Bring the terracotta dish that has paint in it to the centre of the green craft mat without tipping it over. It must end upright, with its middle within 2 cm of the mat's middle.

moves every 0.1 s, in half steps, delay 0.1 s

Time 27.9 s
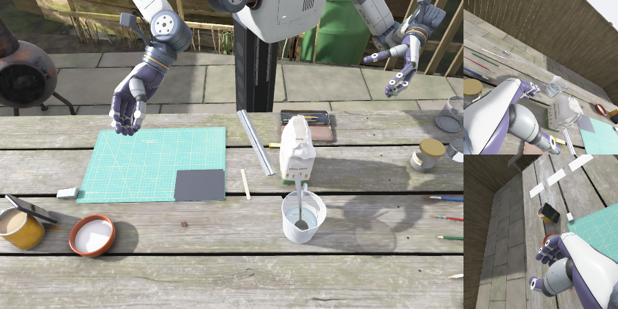C551 R440624370500539408415549521031t515523625i521570626m504570625r488570622l473572610e426566475 L599644435411540480472487595096t515512623i521394624m504394625r487393622l472396602e647677530

R410558492507520488500t500502499i500497499m500498499
R414564494508518490500t501509498i500495499m500497499
R420570496510516491500t500502500i500501500m499500500
R428576497510516491500m500500501
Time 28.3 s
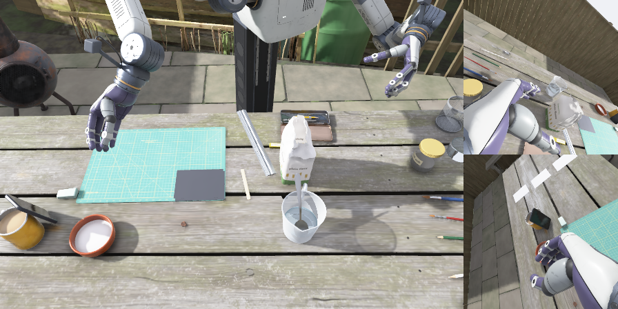C551 R419638368491546412424554536021t516529623i521565625m504566625r488568622l473570610e424572472 L599644435411540480472487595096t515512623i521394624m504394625r487393622l472396602e647677530

R435582496512514492500i500502500
R439588495514512493500
R446592496516510493500e497534458
R453594494516508493500
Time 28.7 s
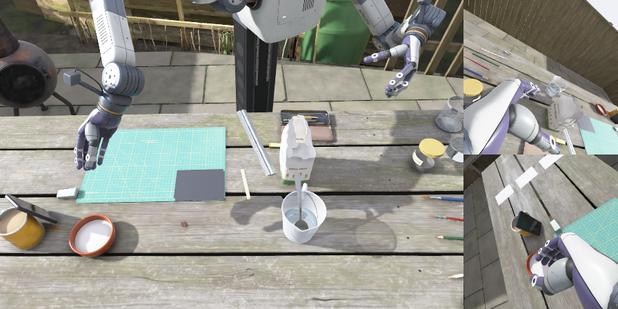C551 R406657367486554417431554547025t515527624i521567625m504567626r488568622l473570610e422579465 L599644435411541480472487595096t515512623i521394624m504394625r487393622l472396602e647677530

R459596490517506496500
R463598485518504499500
R467596480520502504500
R471590475520500508500
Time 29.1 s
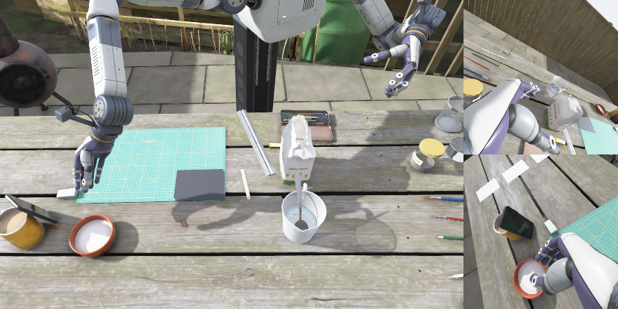C551 R398677364484565425433548556025t515527624i521567625m504567626r488568622l473570610e421593455 L599644435411541480472487595096t515512623i521394624m504394625r487393622l472396602e647677530

R477568471518498509500
R481546473513498510500
R489522485
hold
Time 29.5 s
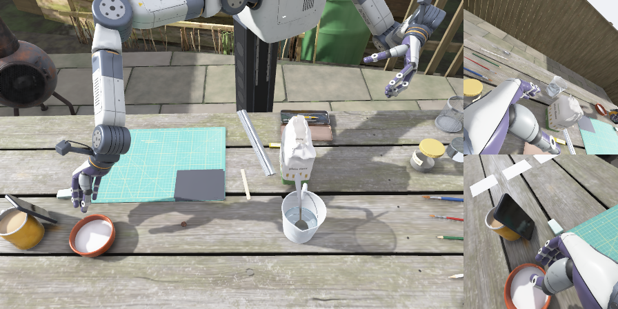C551 R394688360482571432430539559025t515527624i521567625m504567626r488568622l473570610e421606450 L599644435411541480472487595096t515512623i521394624m504394625r487393622l472396602e647677530

R500498500499500502500
hold
hold
R490512487503498497500
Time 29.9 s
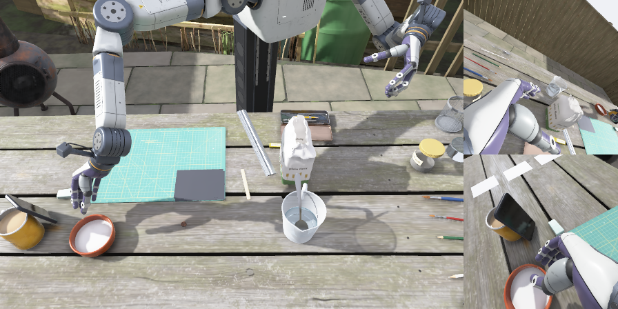C551 R394688360481571432429538559025t515527624i521567625m504567626r488568622l473570610e422608450 L599644435411540480472487595096t515512623i521394624m504394625r487393622l472396602e647677530

R480524479509496493500
R475540477513494490500
R478548480513492488500
R488548487510494491500
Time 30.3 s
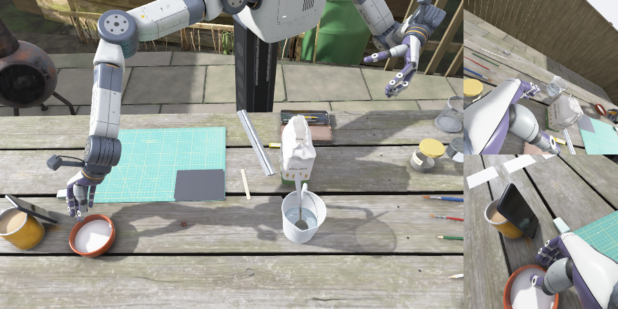C551 R390696356488577437429538560025t515527624i521567625m504567626r488568622l473570610e424620447 L599644435411541480472487595096t515512623i521394624m504394625r487393622l472396602e647677530

R496542494t500503500i500497500m500497499r500497500l500497500
R498532499t500506499i500498500
R498522499500500500500t500502500i500498500m500498500r500497500
R500512500t500506499i500498500m500498500
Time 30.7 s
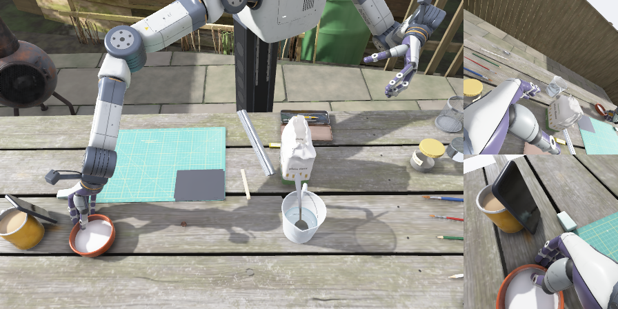C551 R389702355491578439429538560019t515531624i521565625m504564625r488564621l473567610e426627445 L599644435411540480472487595096t515512623i521394624m504394625r487393622l472396602e647677530

Rt501512496i500494498m500497499
R501506498t500499500i500500501m499500500
Rt500497501i500497500m500496500r499496500l500494500
Rt499493502i500499501
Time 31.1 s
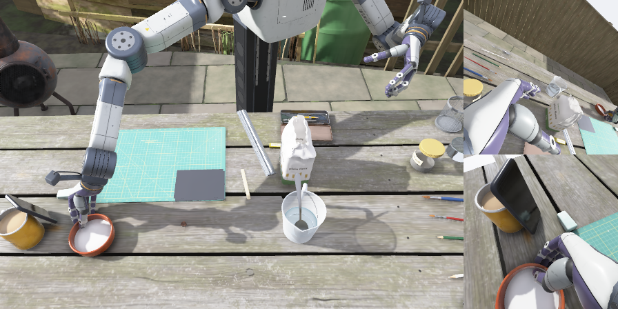C551 R389703355491579439429538560014t515533623i521562625m504563625r488562621l473566610e426627445 L599644435411540480472487595096t515512623i521394624m504394625r487393622l472396602e647677530

Ri500495500m500495500l500494500
Ri500496500m500495500r500497501l500494500
Ri500495500m500501500r500497501l500494500
Ri500495500r500497501l500494500
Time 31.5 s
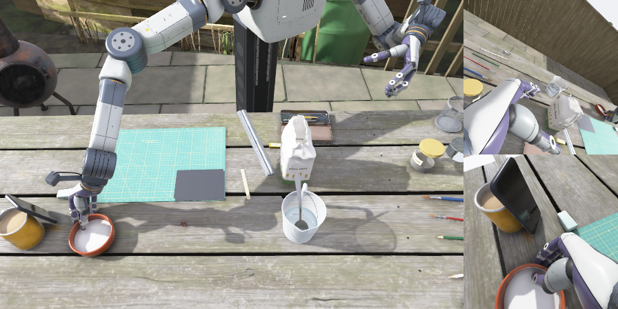C551 R389703355491579439429538560012t515530624i521558625m504558626r487557621l472558610e426627445 L599644435411540480472487595096t515512623i521394624m504394625r487393622l472396602e647677530

Ri500495500m500502500r500495500l500496500
Ri500495500r500501500
Rt501508498i500497498m500497499r500499499
Rt502520494i499492496m500494498r500498499
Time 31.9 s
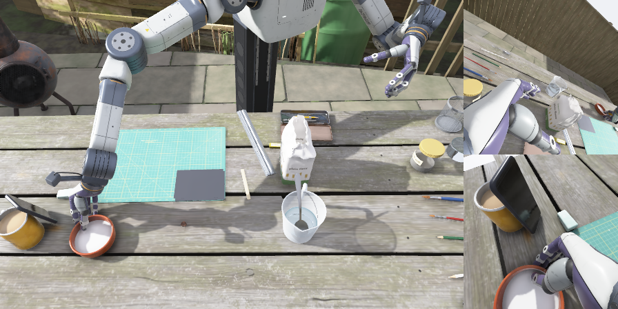C551 R389703355491579439429538560009t515531624i521552626m504560625r488555621l472553610e426627445 L599644435411540480472487595096t515512623i521394624m504394625r487393622l472396602e647677530

Rt503530488i499486493m501491496
Rt503525489r501497499
Rt503520492m500496498l500499500
Rt503521491m500495498r501496499
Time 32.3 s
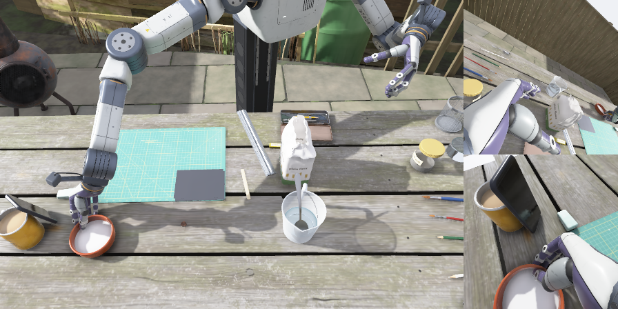C551 R389703355491579439429538560001t515537623i523551624m504556624r488554621l472553610e426627444 L599644435411540480472487595096t515512623i521394624m504394625r487393622l472396602e647677530

R500494500t503522490i496486493
R500486500
R501474503t504525489i498484493m500494498r500496498
R502460505t506527487i502483492r500496498
R504454510t507529487i502481492m500494498l500498500
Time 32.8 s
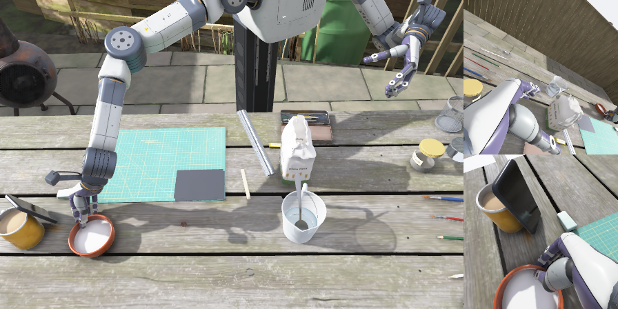C551 R390700355490579439429538560001t513537623i518551625m504555624r488552621l472552610e425624445 L599644435411541480472487595096t515512623i521394624m504394625r487393622l472396602e647677530

R507460516m501493497
R507474514
R504486506
hold
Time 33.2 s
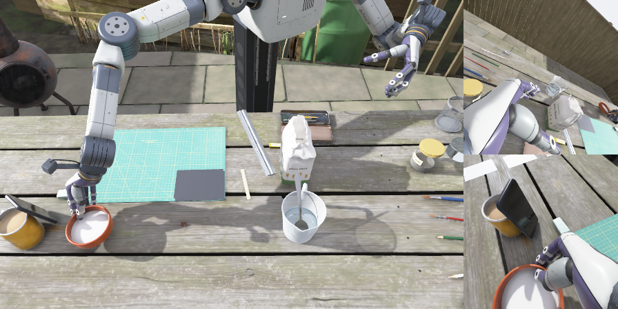C551 R391693357490579439429538560000t514538623i520551625m505554624r487552621l472551610e423617447 L599644435411540480472487595096t515512623i521394624m504394625r487393622l472396602e647677530

hold
hold
hold
R506498511
R513498522
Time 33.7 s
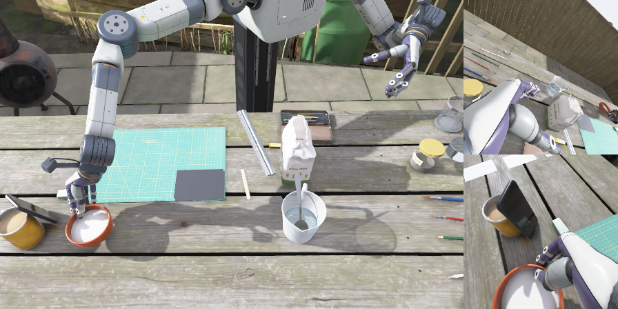C551 R391693357491579439429538560000t514538623i520551625m505554624r487552621l472550610e423616448 L599644435411540480472487595096t515512623i521394624m504394625r487393622l472396602e647677530

R521496539499500502500
R528494554500500504500
R536494571500502504500i499480490
R543496582502504505500
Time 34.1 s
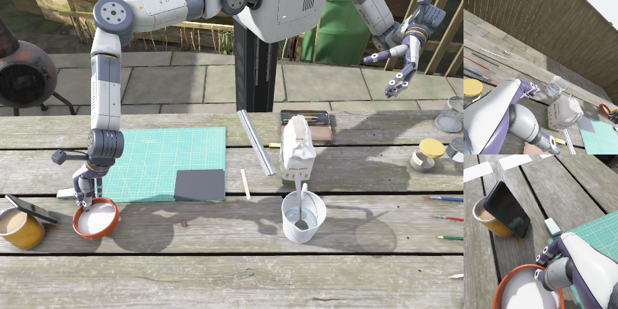C551 R395693366488578439428536560000t514538623i520551625m505554624r487552621l472550610e422602451 L599644435411540480472487595096t515512623i521394624m504394625r487393622l472396602e647677530

R548496590
R551498594502504501500
R548498595500504500500
R548498595501504498500
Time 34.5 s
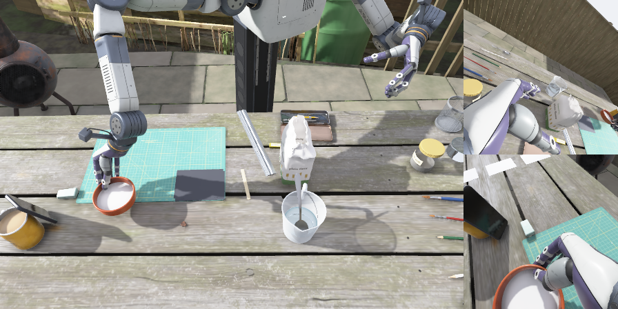C551 R404693382485579440429534562000t514538623i520551625m505554624r487552621l472550610e423591454 L599644435411540480472487595096t515512623i521394624m504394625r487393622l472396602e647677530

R548498595501504498500
R549498593501504498500
R548502590500504500500
R544506584
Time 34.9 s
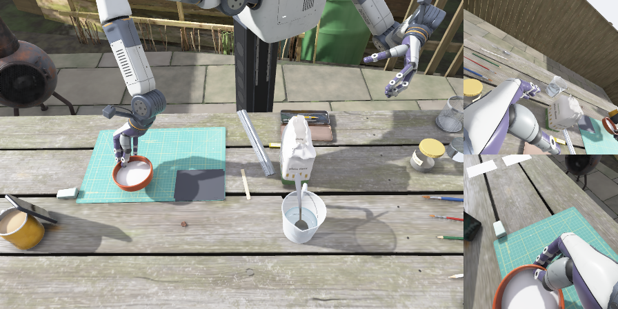C551 R414693404483579441431534564000t514538623i520551625m505554624r487552621l472550610e425580458 L599644435411540480472487595096t515512623i521394624m504394625r487393622l472396602e647677530

R538512573
R531520562499502497500t507529486
R525526546
R517532533
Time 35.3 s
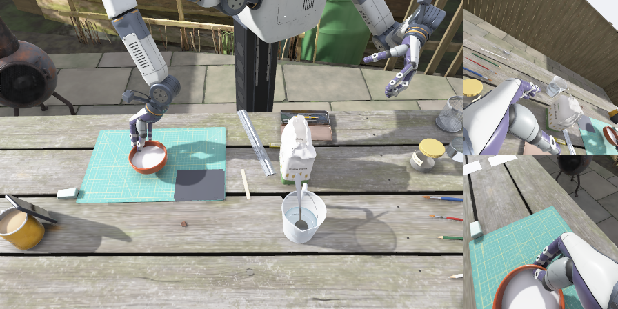C551 R421695417482578441432534565000t515538623i520551625m505554624r487552621l472550610e425579459 L599644435411540480472487595096t515512623i521394624m504394625r487393622l472396602e647677530

R510530517
R503524508
R501516503
R501508503
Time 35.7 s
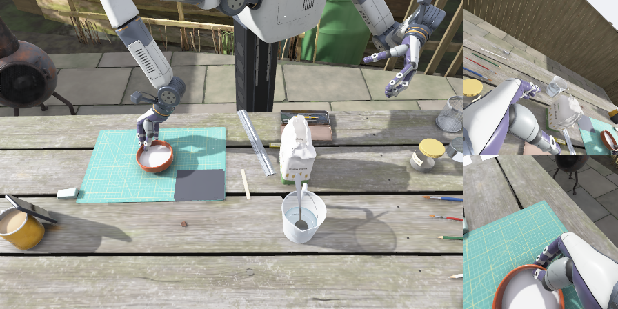C551 R423702422482579441432534565000t515538623i520551625m505554624r487552621l472550610e423585457 L599644435411541480472487595096t515512623i521394624m504394625r487393622l472396602e647677530

R500502500
R500500500
hold
hold
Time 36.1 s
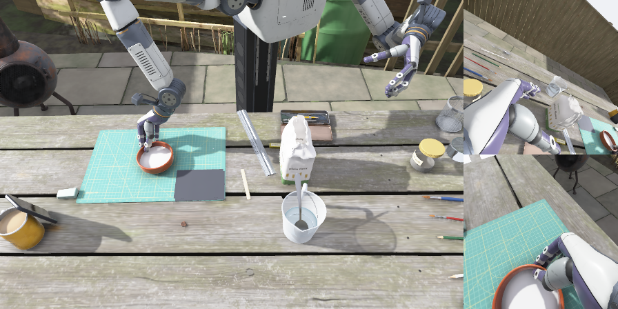C551 R423702422482579441432534565000t515538623i520551625m505554624r487551620l472550610e423586456 L599644435411540480472487595096t515512623i521394624m504394625r487393622l472396602e647677530

R500502500500500500500t503515495i500490496m500497499r500499500
Rt499500500i500499500m500500501r500501500
Rt500498500i500502500m500502500r500502500l500502500
Rt500497500i499506501m500505500r500504500l500505500
Rt500493500i500513500m500509500r500508500l500516501
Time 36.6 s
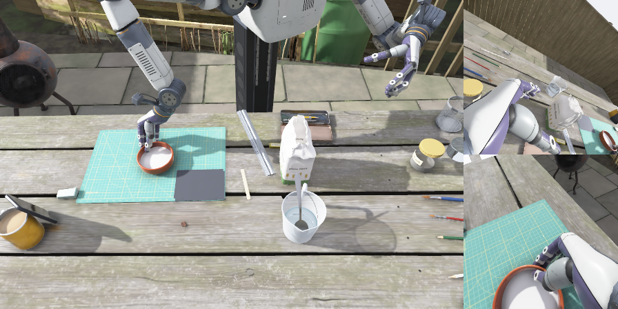C551 R423702422482579441432534565004t515534624i521552625m505555624r487553620l472551610e423586456 L599644435411540480472487595096t515512623i521394624m504394625r487393622l472396602e647677530

R500500500t500493500i500513500r500509501l500512500
Rt500496500i500508499m499505501r500506501
Rt500500501r500509501l500504499
R500496500t500498501i500503500m499504501r500510501l499509499
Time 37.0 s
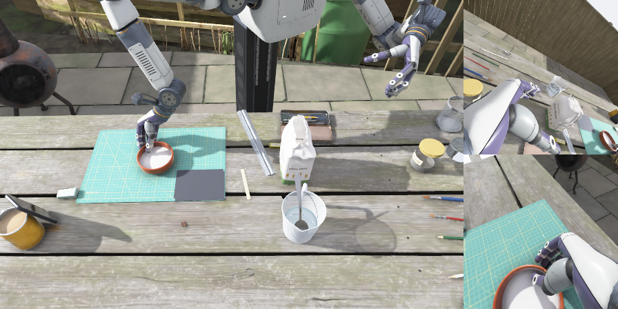C551 R424702422482579441432534565020t515528624i521565625m504563625r488559620l473563609e423586456 L599644435411540480472487595096t515512623i521394624m504394625r487393622l472396602e647677530

R500486500r500512501l499509499
R500470500t500489500i500511500m500512500r500521501l500514500
R500450500t500483500i500516500m500515500l500516500
R501432503m500515500
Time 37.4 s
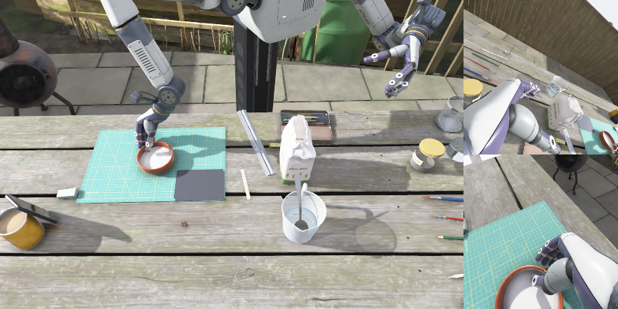C551 R423698422482579441432534565034t515522625i521572625m504571625r488577622l473576609e424580459 L599644435411540480472487595096t515512623i521394624m504394625r487393622l472396602e647677530

R505418504
R510412508l500501500
R514412514m500501500
R514422514
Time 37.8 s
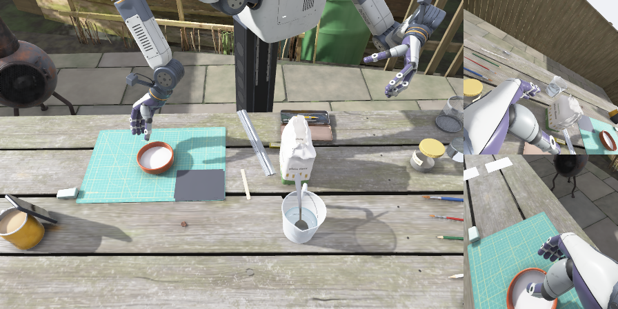C551 R425681423482579441432534565057t515510625i521582625m504583626r488584621l473585609e431563468 L599644435411540480472487595096t515512623i521394624m504394625r487393622l472396602e647677530

R513438512
R508462507
R503484503
hold
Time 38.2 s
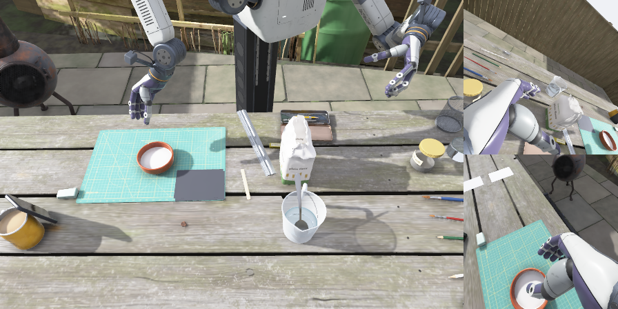C551 R427670426482579441432534565057t515510625i521582625m504583626r488584621l473585609e435556473 L599644435411540480472487595096t515512623i521394624m504394625r487393622l472396602e647677530

hold
hold
hold
hold
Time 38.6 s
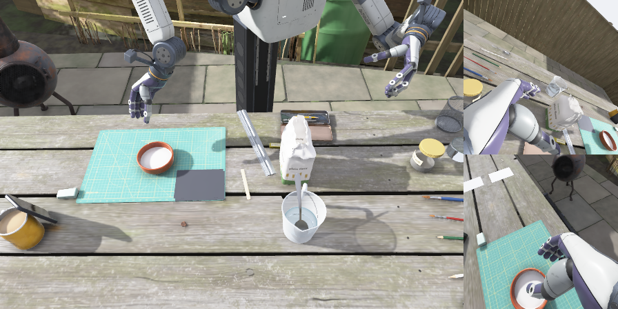C551 R427670426482579441432534565057t515510625i521582625m504583626r488584621l473585609e435556474 L599644435411540480472487595096t515512623i521394624m504394625r487393622l472396602e647677530

hold
hold
hold
hold
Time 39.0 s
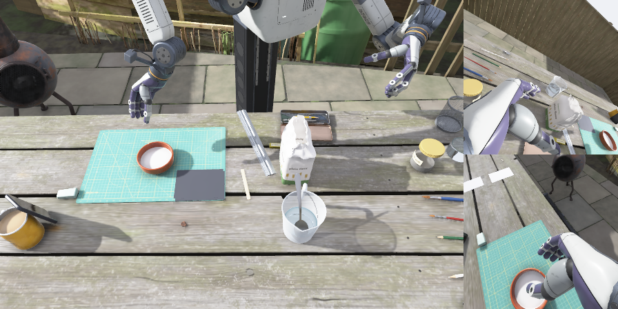C551 R427670426482579441432534565057t515510625i521582625m504583626r488584621l473585609e435556474 L599644435411540480472487595096t515512623i521394624m504394625r487393622l472396602e647677530

hold
hold
hold
hold
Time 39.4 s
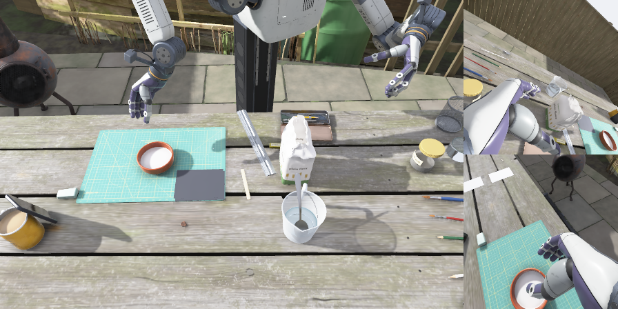C551 R427670426482579441432534565057t515510625i521582625m504583626r488584621l473585609e435556474 L599644435411540480472487595096t515512623i521394624m504394625r487393622l472396602e647677530

done
